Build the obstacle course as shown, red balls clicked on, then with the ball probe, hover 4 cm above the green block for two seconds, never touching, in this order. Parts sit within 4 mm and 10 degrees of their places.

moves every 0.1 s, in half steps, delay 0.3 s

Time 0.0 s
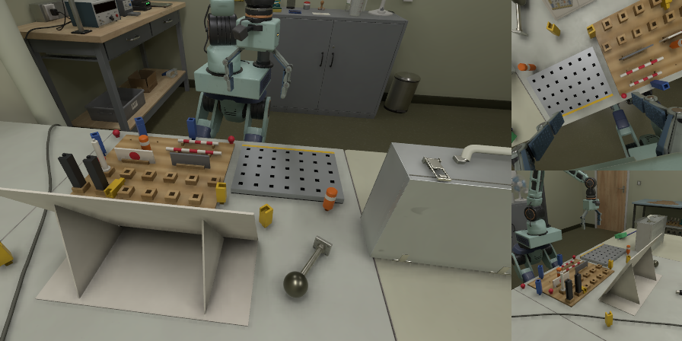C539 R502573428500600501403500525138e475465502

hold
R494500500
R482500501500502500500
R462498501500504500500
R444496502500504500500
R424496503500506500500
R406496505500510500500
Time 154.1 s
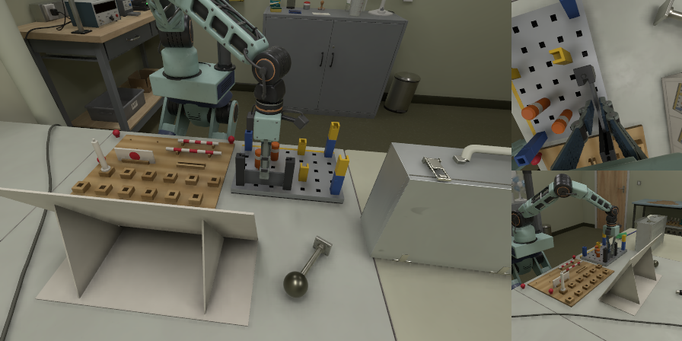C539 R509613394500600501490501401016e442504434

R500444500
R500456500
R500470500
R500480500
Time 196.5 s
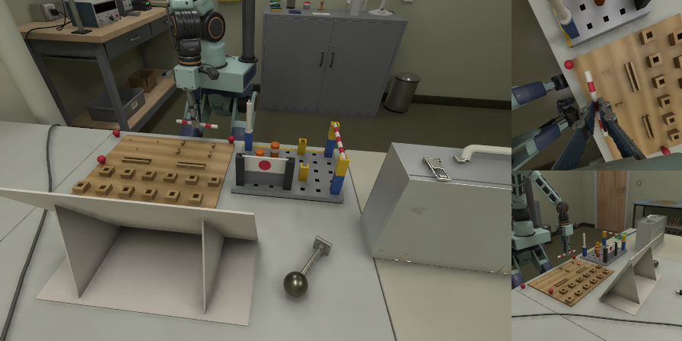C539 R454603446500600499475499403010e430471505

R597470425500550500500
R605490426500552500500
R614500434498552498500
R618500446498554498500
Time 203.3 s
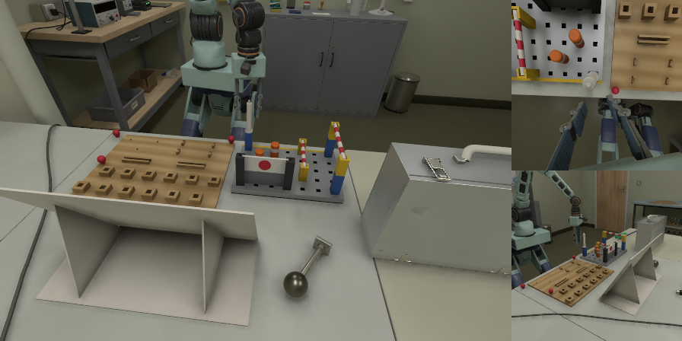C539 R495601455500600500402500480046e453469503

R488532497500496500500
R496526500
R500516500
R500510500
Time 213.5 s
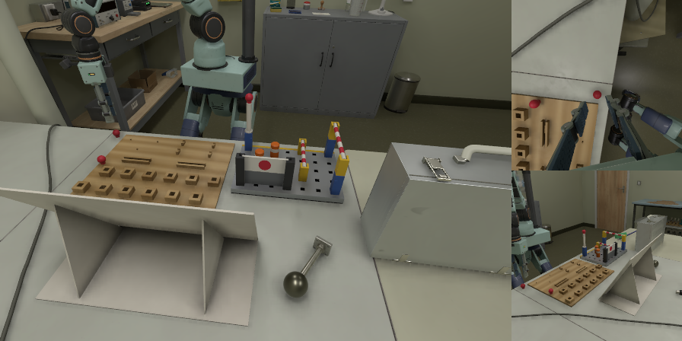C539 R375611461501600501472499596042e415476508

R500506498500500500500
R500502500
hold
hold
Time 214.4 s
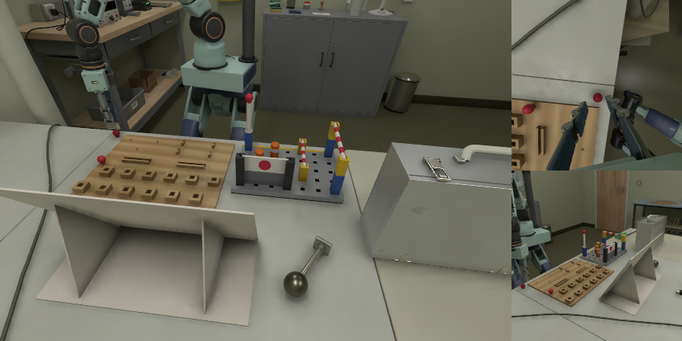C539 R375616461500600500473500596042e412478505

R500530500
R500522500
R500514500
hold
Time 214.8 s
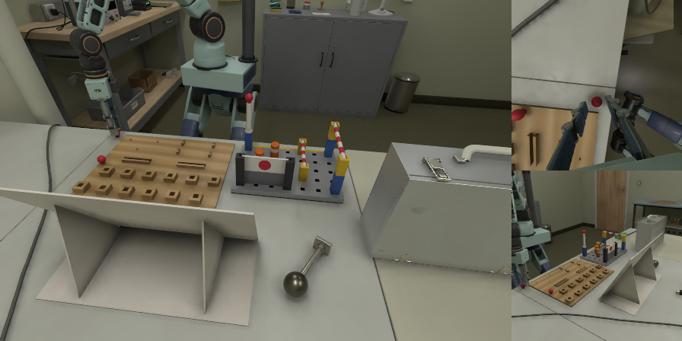C539 R375623462500600500473500596042e409482502

R500502500
R500500500500500500470
hold
hold
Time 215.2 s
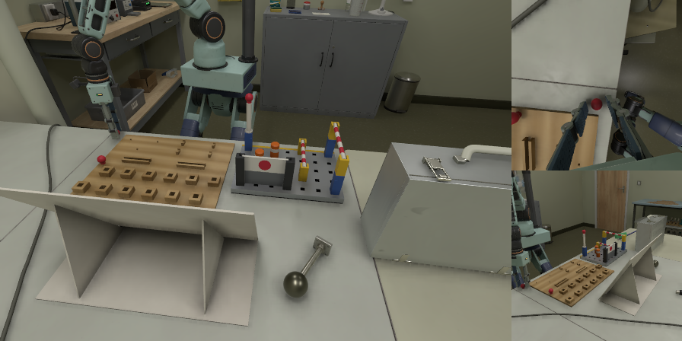C539 R375626462500600500473500596042e408483500

hold
hold
hold
hold
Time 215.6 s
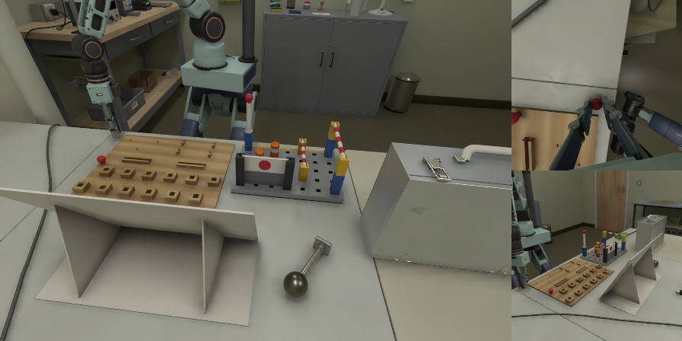C539 R375626462500600500473500596023e408483500

hold
R500488500
R500474500
R502454500500496500500
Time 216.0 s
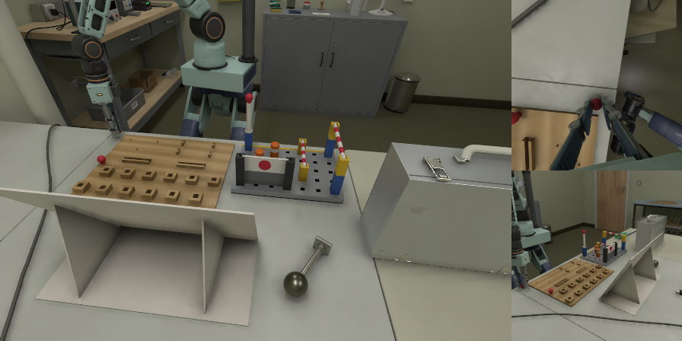C539 R375626462500600500473500596022e408483500

R506434498500490500500
R515414491500484500500
R529406484502480498500
R546410475502478498500
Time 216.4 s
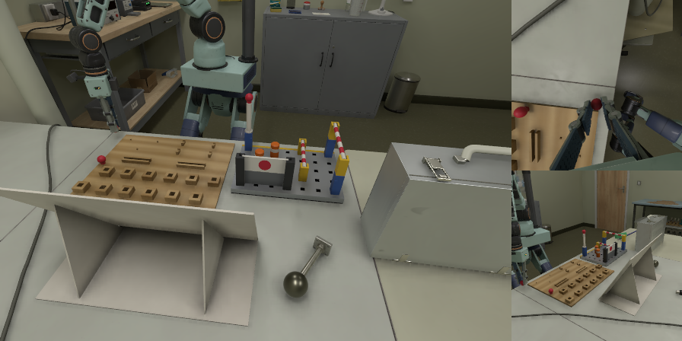C539 R375619462500600500471500596022e410481503

R562422466502474500500
R575436457502470500500
R585452450500468498500
R591468448500468498500
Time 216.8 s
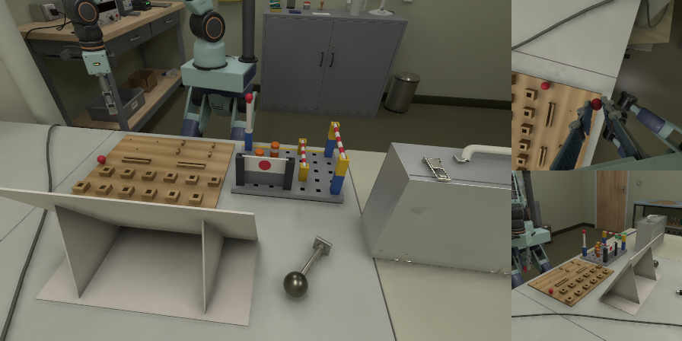C539 R381601458500600500459500591022e421472511

R595478447500466498500e520496497
R596488445500464500500
R596496445500464500500
R598500445500464498500
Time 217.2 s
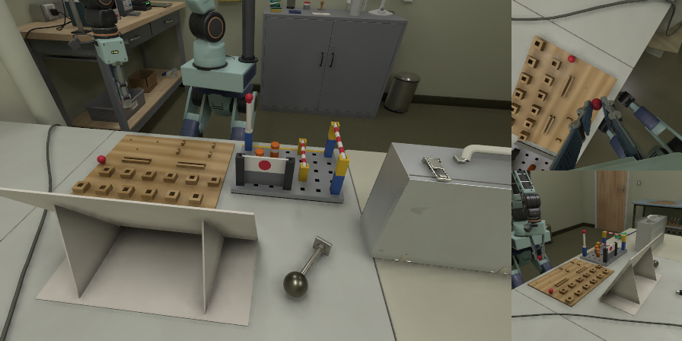C539 R401590447500600500437500577022e430468512

R596500445500462498500
R594500445498462498500
R596500445498464498500
R596500445500464500500
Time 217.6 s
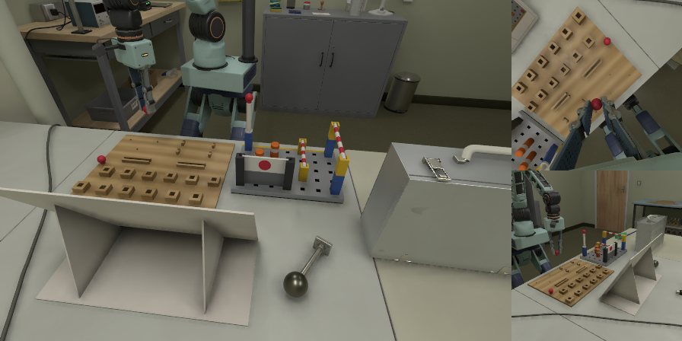C539 R422588435500600501418499557022e434469508

R596500445500464500500
R598500445498464498500
R597500447498466498500e511526451
R596500445498468500500e514532447
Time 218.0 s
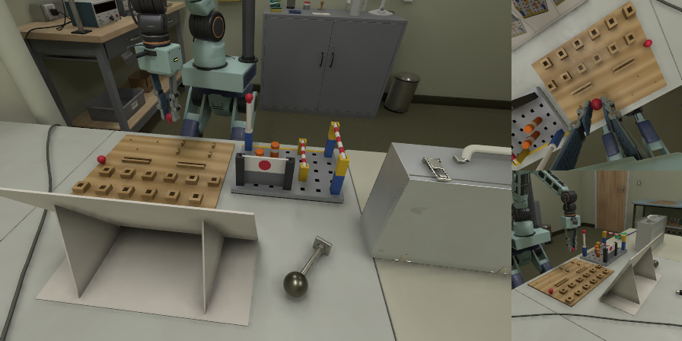C539 R443588423500600501405499532022e436472500

R594500445500470500500
R597500447500472498500
R595500447498474498500
R587500452498478500500
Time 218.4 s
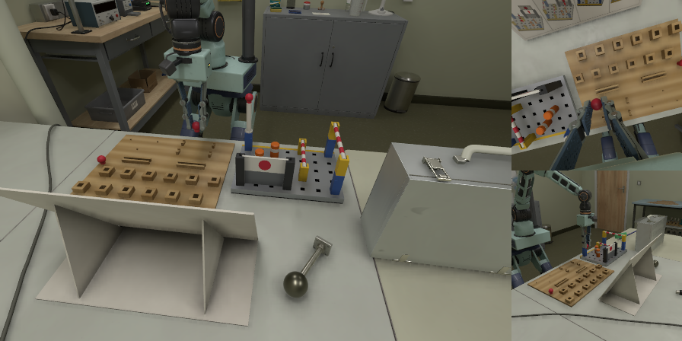C539 R464588412500600500400500508022e439478488

R577500458498484500500
R564500465498488498500
R548502473498492498500
R525510484
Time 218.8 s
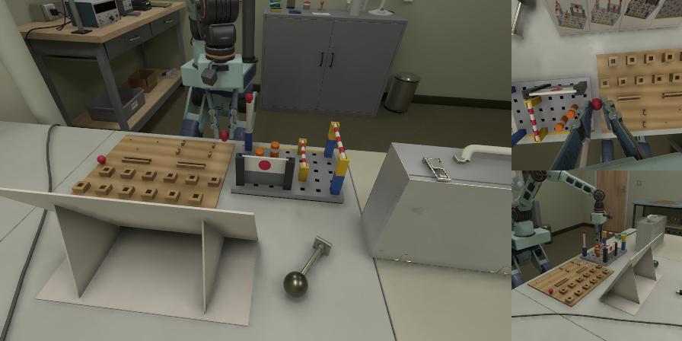C539 R483588401500600501401500490022e447487476

R508518493500498500500
R500516500
R500510500
R500504500
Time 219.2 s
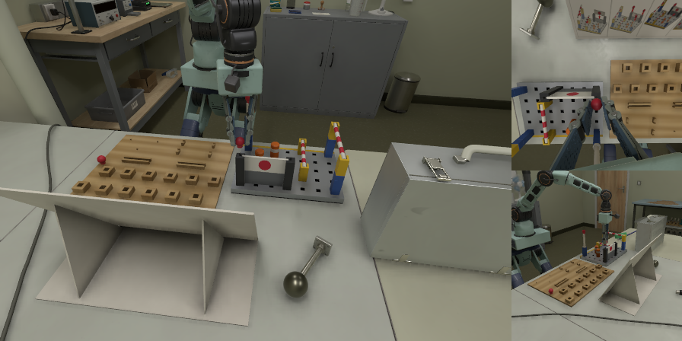C539 R492589396500600500401500485022e452493471

hold
hold
hold
R500502500
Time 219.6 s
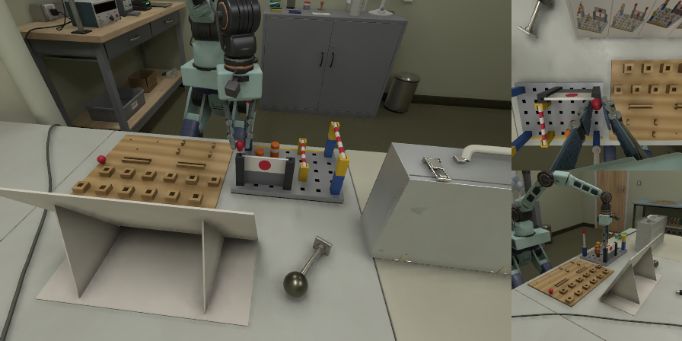C539 R492592396500600500401500484022e453494470

R500508500
R500512500
R500512498
R500512498
R500512500
R500512502
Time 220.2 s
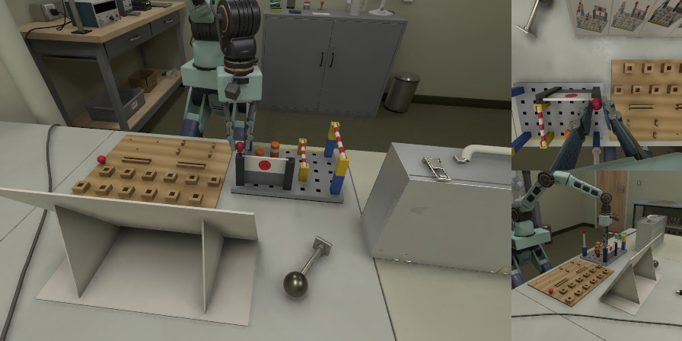C539 R492593396500600500401500484022e453494469

R500512500
R500512500
R500512500
hold
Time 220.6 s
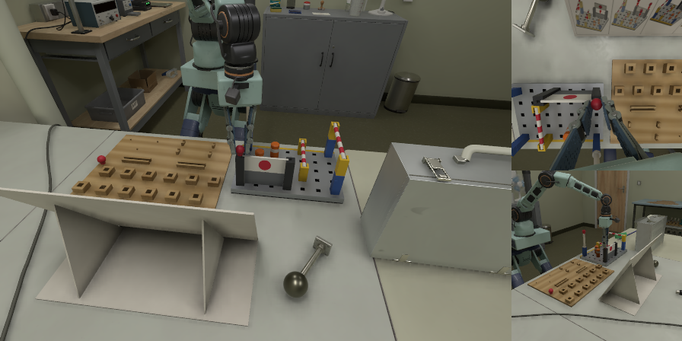C539 R492596396500600500401500484022e453495469

R500502498
hold
R500502500
hold
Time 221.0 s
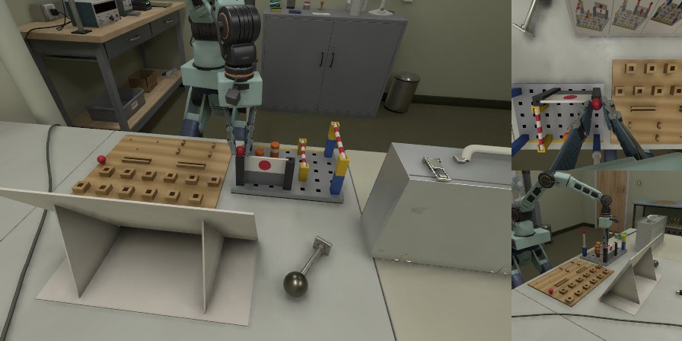C539 R492596396500600500401500484022e453495468

hold
hold
R498502500500500500515
R498502500500500500512
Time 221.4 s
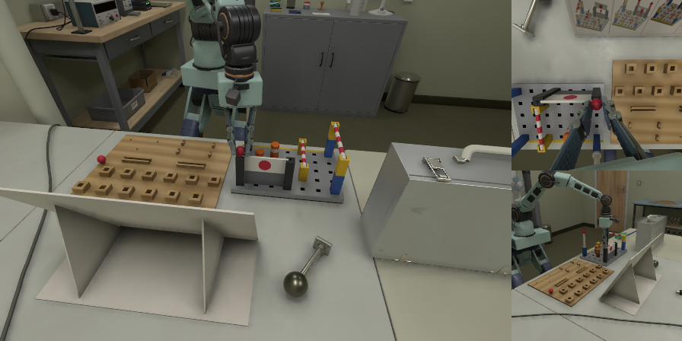C539 R492596396500600500401500484022e453495468

hold
hold
R500496500
R500486500
R498474502
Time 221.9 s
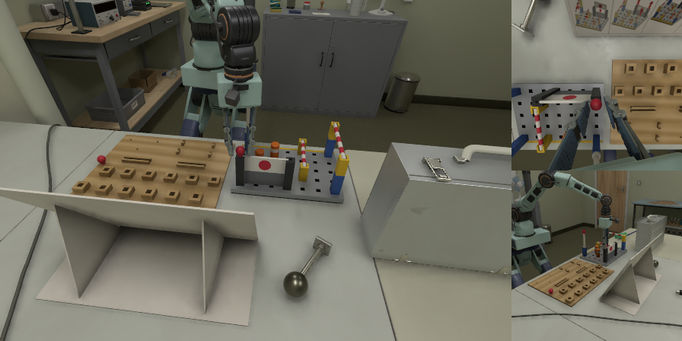C539 R492596396500600500401500484034e453495468

R484464505500502500500
R462460507500504500500
R431468513500506500500
R405480519502506500500
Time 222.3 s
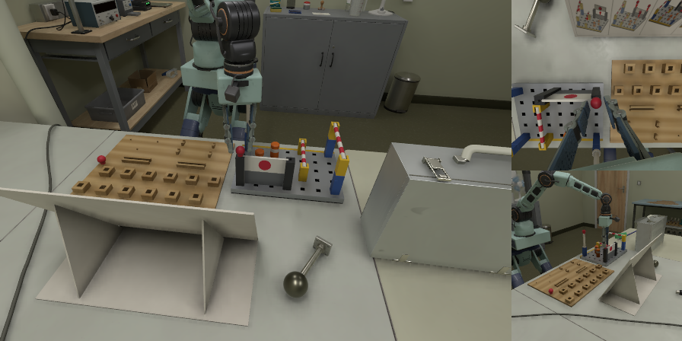C539 R492594396500600500401500484034e453494469

R395490521502508500500
R393494522500510500500
R393496522500510500500
R393498522500510500503
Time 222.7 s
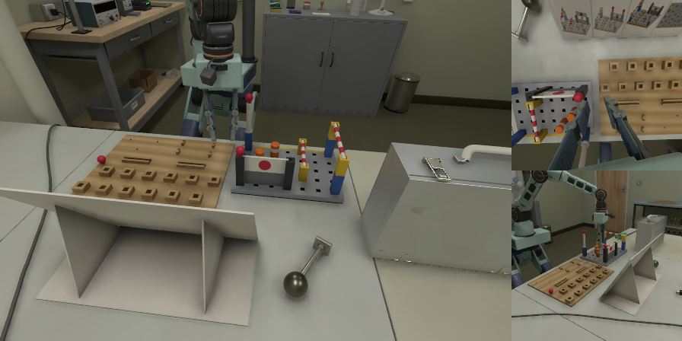C539 R481587398500600500401500487034e446488476

R393500522502512500500e456488527
R391500522502512502505e458492525
R393500522500512502500
R393500522500512502500
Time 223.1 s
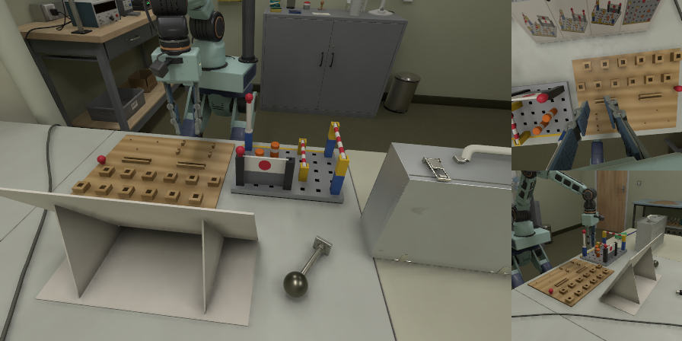C539 R455586403501600500400501495037e437482483

R393500522500512500500
R393502522500512500500
R393504524500512502500
R395510521500512502503
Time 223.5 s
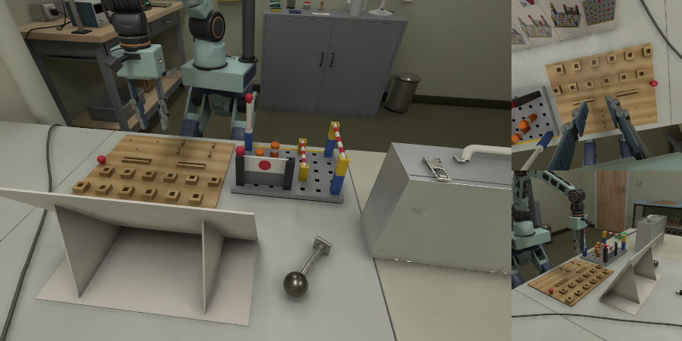C539 R432586408500600500400500504042e428480489

R397520521502512502500
R399530519502512500500
R405544519500510500500e452526499
R415558518498510502500e452530495
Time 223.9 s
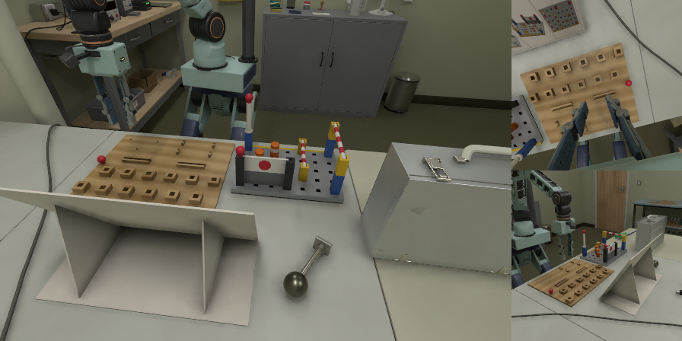C539 R409587413500600499401501514042e421481493

R437566512498508502500
R458568507500506502500
R476562504
R488552503500502502500
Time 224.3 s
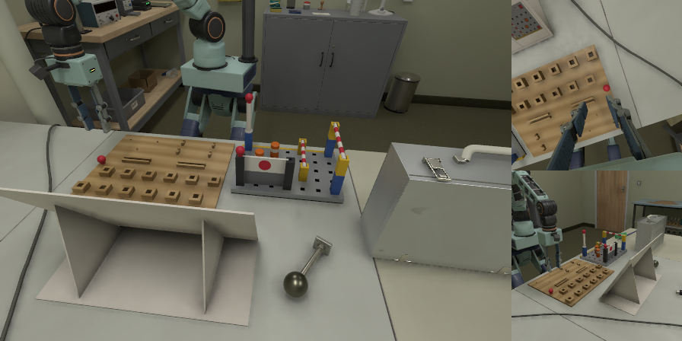C539 R388596417501600500402501522045e411486492

R496536502
R500526500
R502516498
R500508500
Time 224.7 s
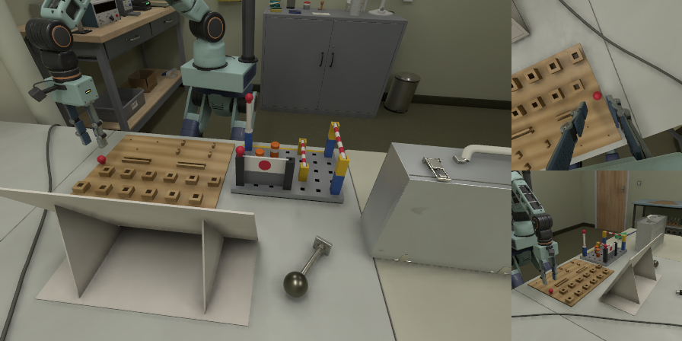C539 R382609418500600500403500525045e406493489

R500502500
hold
hold
R500508500
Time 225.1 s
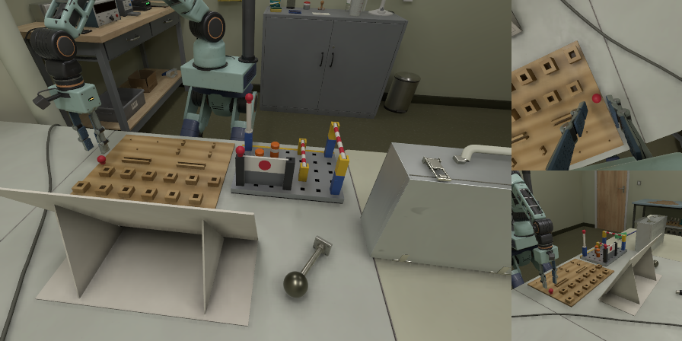C539 R382613418500600500403500525045e406494487

R500518500
R500528500500502498500
R500534502
R500534502
R500528500
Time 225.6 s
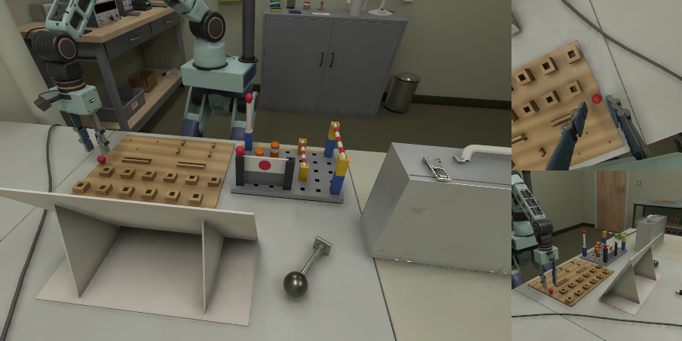C539 R382615418500600500403500525045e405495487

R500520500
R500514500
hold
R500502500
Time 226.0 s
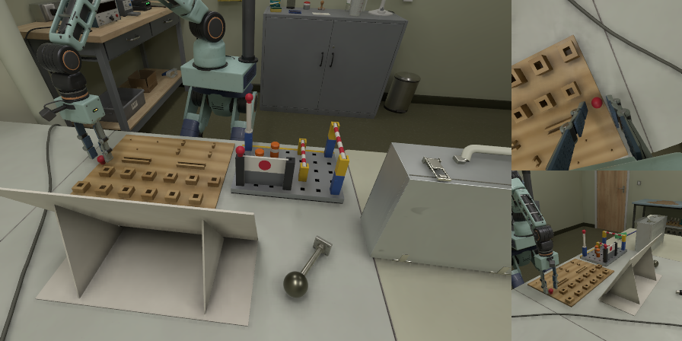C539 R382622418501600500403501526045e404498485

R500500500500500500468
hold
R500500500
hold
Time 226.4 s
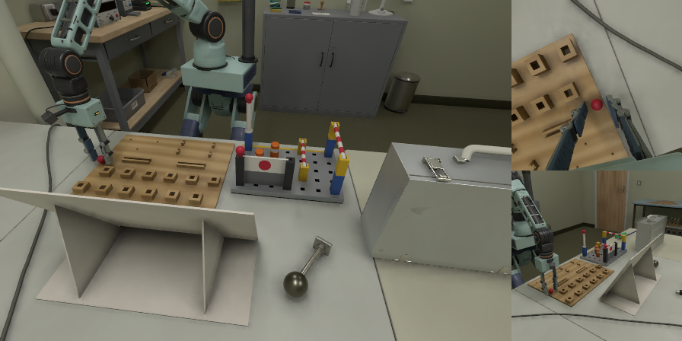C539 R382624418500600500403500526045e404499484

hold
hold
hold
hold
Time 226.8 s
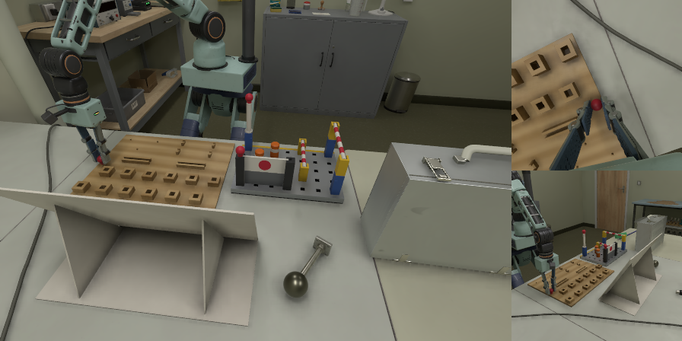C539 R382624418500600500403500526023e404499484

R500488500
R500472500
R504448500500498500500
R508428501500496500500
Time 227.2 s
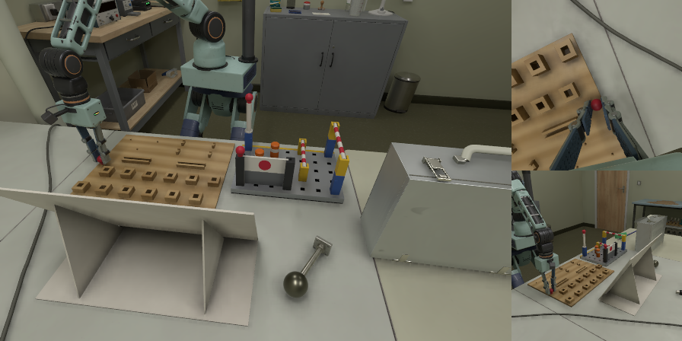C539 R382624418500600500403500526022e404499484

R525408506500496500500
R547398509500494500500
R575404511502492500500
R599422513502492500500
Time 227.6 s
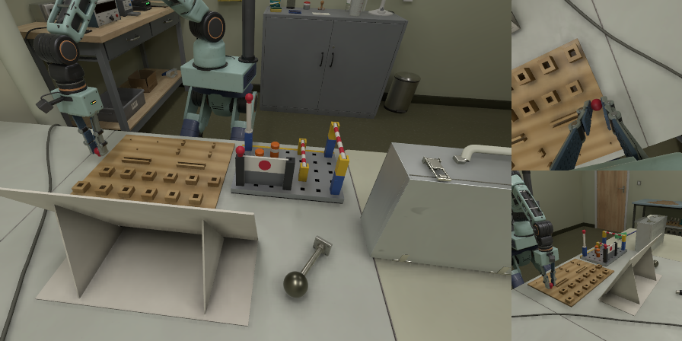C539 R383614418500600500403500524022e406494488

R617446516502492500500e554454532
R626466517502490498500
R630484517502490498500
R631494515502490498500
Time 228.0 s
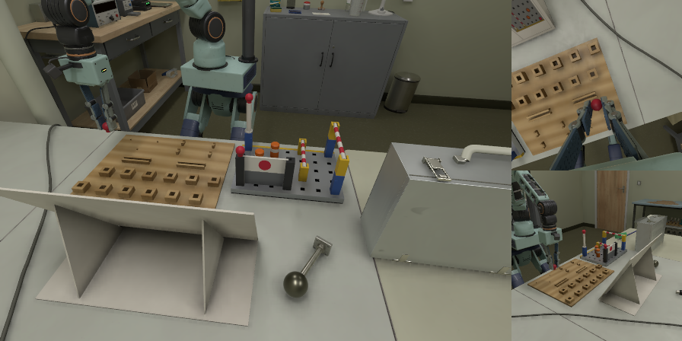C539 R398594421500600499402500519022e417481496

R635500511500488498500
R635500505500488498500
R632500497500488498500
R631500487500488498500
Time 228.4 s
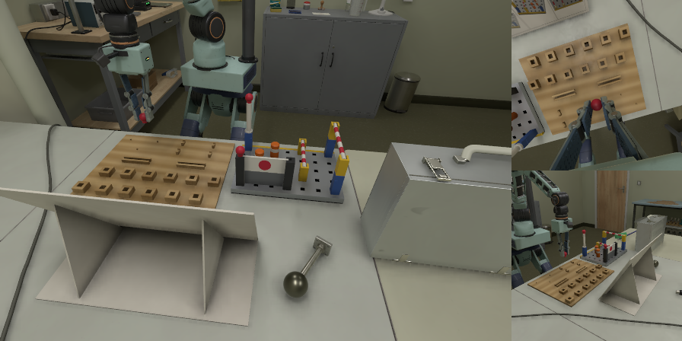C539 R425589424500600500401500512022e429474500

R631502479500490498500
R630500469500490498500
R630500461500488500500e532530444
R625500455500488500500
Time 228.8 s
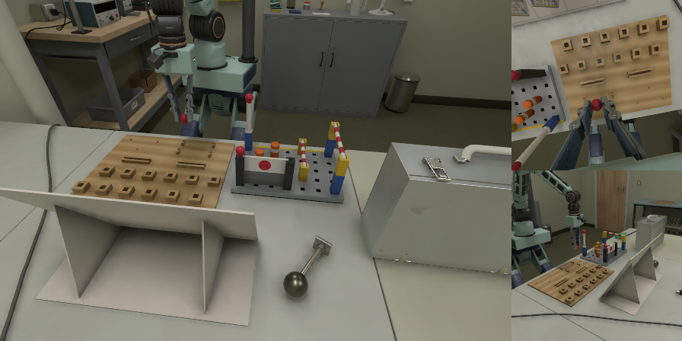C539 R450589425500600500400500504022e438473498

R621502447500490498500
R618500442498490498500
R616500438498492498500
R614500438498492498500
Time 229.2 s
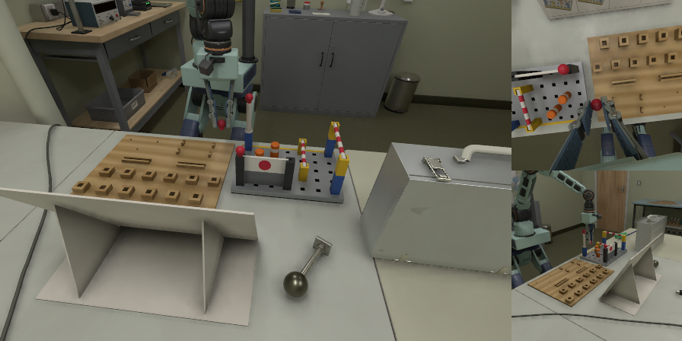C539 R481589416499600501400499495022e446479486

R604500443498494498500
R593500449498494500500
R579500456
R562502466498496498500
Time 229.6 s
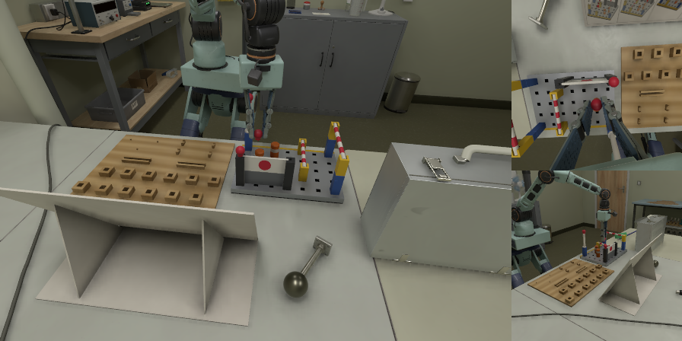C539 R507589403500600501401500489022e459492472

R535510480
R513516491
R502516496
R500510498
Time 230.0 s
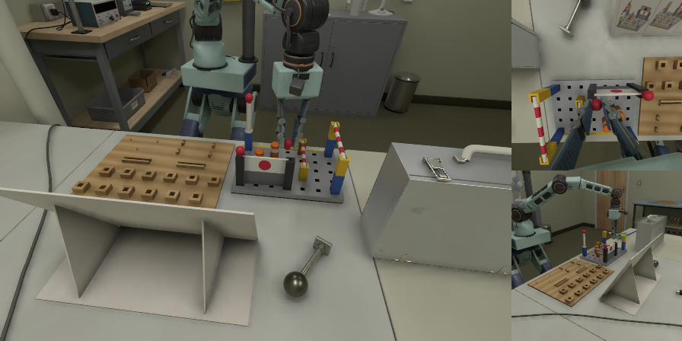C539 R523589395500600501401500486022e473505464

hold
R500502500
hold
hold
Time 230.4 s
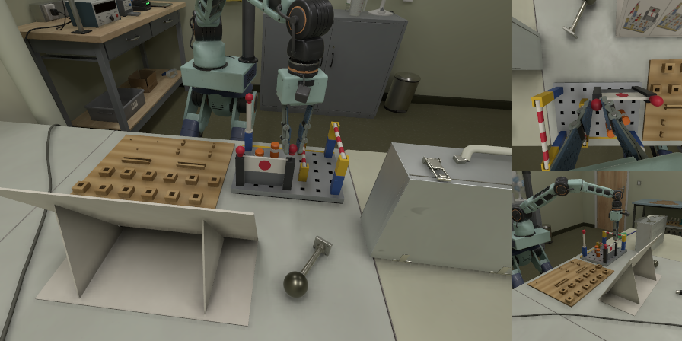C539 R526592393501600500401501485022e474508463

R500502500
R498506500
R498512500502500500500
R498512498
R500512500
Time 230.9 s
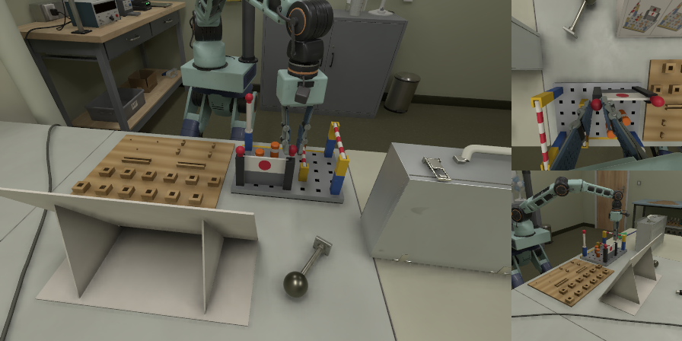C539 R526593392501600500401501485022e474508463

R500512500
R500512500
R500512500
R500512500
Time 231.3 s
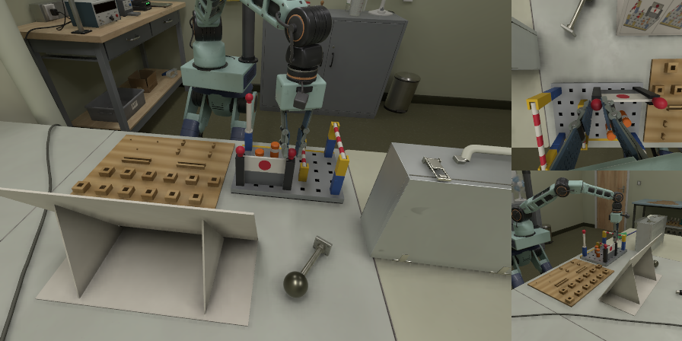C539 R526595393501600501401501485022e474509462

R500512500
hold
R500502500
hold
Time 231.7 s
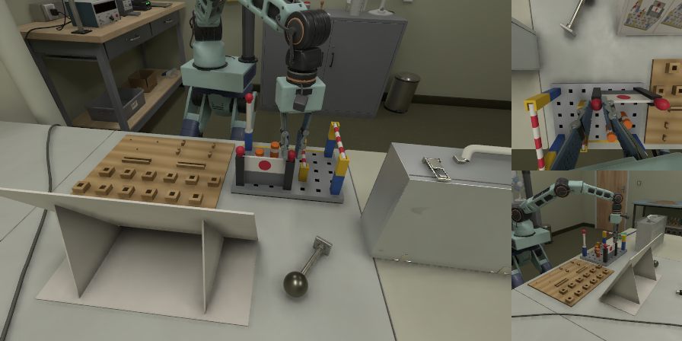C539 R526596392501600501401501485022e474509462

hold
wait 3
R500502500500500500515
R500502500500500500513
hold
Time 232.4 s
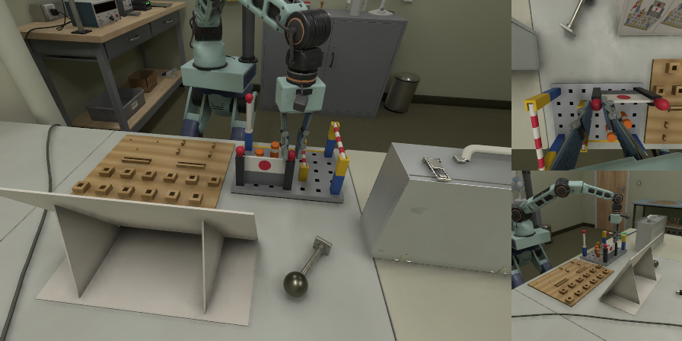C539 R526596392501600501401501485022e474509462

hold
R500494500
R500488500
R500478500
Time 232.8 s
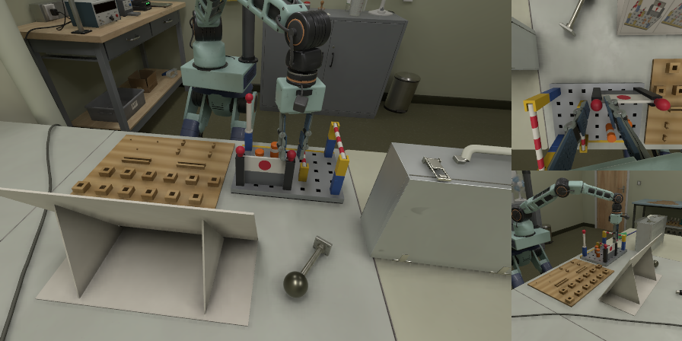C539 R526597392501600501401501485035e474509462

R500466500
R500460500
R500464500
R502472500
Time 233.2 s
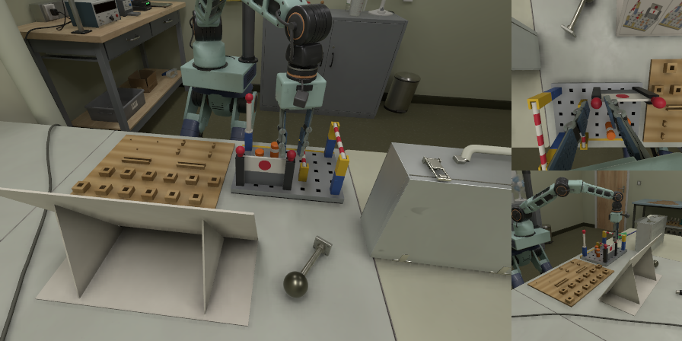C539 R525594392501600501401501485035e474508462

R500482502
R500490500
hold
R500500500
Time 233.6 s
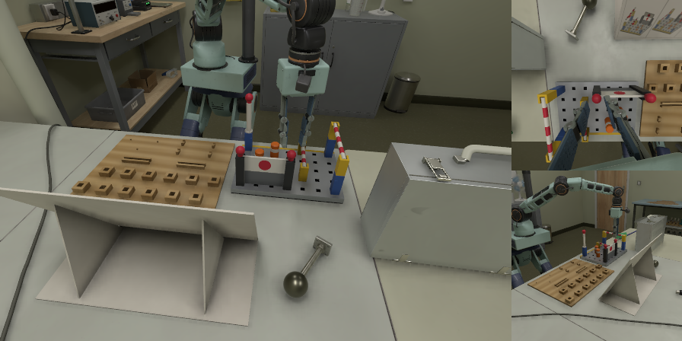C539 R526586392501600501401501485035e475506464

hold
hold
B504502500
B515506500
B529512500
